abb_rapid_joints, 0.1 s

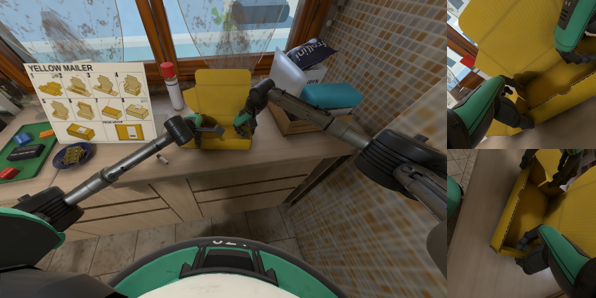R joints 65 25 -71 78 61 -74 -29, 538 -76 29, 9 -43 -90, 28 88 -39, 9, tips 15 35 122, 22 56 123, 6 63 122, -10 43 56, -22 42 50. L joints 29 38 -47 117 6 -76 57, 498 125 53, 22 1 -98, -97 -4 -22, 85, tips 15 -4 126, 21 -91 126, 3 -116 122, -12 -98 122, -27 -96 106. Torso joints 344. Base. Head 3 50. Camera 90 3 494, 61 4 -79, 6 -100 0
T_ROB_R: MoveAbsJ [65.4,24.6,-70.9,78.3,61.1,-74.5,-28.8], vmax, fine, tool0;
T_ROB_R: g_MoveTo 8.8;
T_ROB_R: Set_thumb [15.3,35.5,121.8];
T_ROB_R: Set_index [22.2,56.0,122.7];
T_ROB_R: Set_middle [6.4,62.5,121.9];
T_ROB_R: Set_ring [-10.0,43.4,55.7];
T_ROB_R: Set_little [-21.9,41.7,50.3];
T_ROB_L: MoveAbsJ [29.4,38.2,-46.6,117.2,5.8,-76.1,57.0], vmax, fine, tool0;
T_ROB_L: g_MoveTo 85.1;
T_ROB_L: Set_thumb [15.0,-3.5,126.3];
T_ROB_L: Set_index [20.6,-91.1,126.1];
T_ROB_L: Set_middle [3.0,-116.1,122.5];
T_ROB_L: Set_ring [-12.1,-98.0,121.9];
T_ROB_L: Set_little [-27.4,-96.2,106.4];
Set_torso [343.7];
Set_base [0.0,0.0,0.0];
Set_head [3.4,50.2];

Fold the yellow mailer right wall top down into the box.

T_ROB_R: MoveAbsJ [66.5,22.3,-73.0,76.6,58.5,-76.5,-27.0], vmax, fine, tool0;
T_ROB_R: g_MoveTo 0.0;
T_ROB_R: Set_thumb [24.9,67.6,105.7];
T_ROB_R: Set_index [21.0,46.8,118.9];
T_ROB_R: Set_middle [4.9,43.1,111.6];
T_ROB_R: Set_ring [-10.1,43.4,55.8];
T_ROB_R: Set_little [-21.2,41.7,50.9];
T_ROB_L: MoveAbsJ [29.6,37.9,-46.5,115.9,7.9,-76.3,56.4], vmax, fine, tool0;
T_ROB_L: g_MoveTo 71.1;
T_ROB_L: Set_thumb [15.0,1.4,125.3];
T_ROB_L: Set_index [20.6,-97.1,125.8];
T_ROB_L: Set_middle [3.9,-103.2,125.6];
T_ROB_L: Set_ring [-12.6,-100.8,121.9];
T_ROB_L: Set_little [-27.7,-100.8,104.2];
